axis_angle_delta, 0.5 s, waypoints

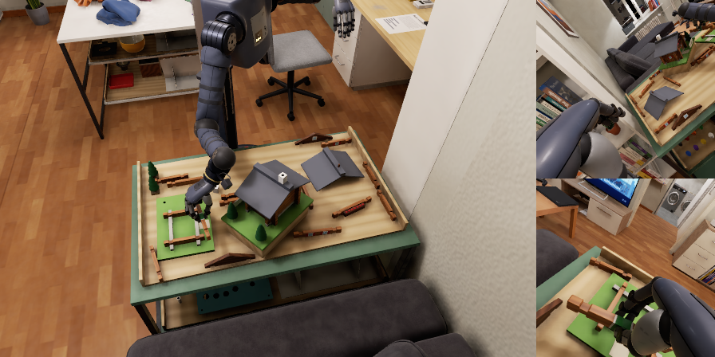R 239 -710 120, 13 -17 -98, -73 -69 2, 7, tips 15 35 124, 24 57 125, 6 58 125, -10 42 56, -22 42 51. L 389 190 379, 13 -22 -97, -48 84 -26, 96, tips 15 12 123, 21 -106 124, 4 -106 125, -13 -107 122, -28 -104 102. Base. Camera 761 -1304 1144, -28 61 -74, 91 42 -1

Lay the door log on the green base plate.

right position: -4.3 1.2 -4.1; rotation: 0.02 0.11 -0.99 6.3; gripper: 0.0; thumb: 0.2 1.5 -0.5; index: -0.1 -0.9 -0.3; middle: 0.0 -0.6 -0.2; ring: 0.0 -0.1 0.1; little: 0.0 0.0 0.0
left position: 0.0 0.0 0.0
base: 0.0 0.0 0.0
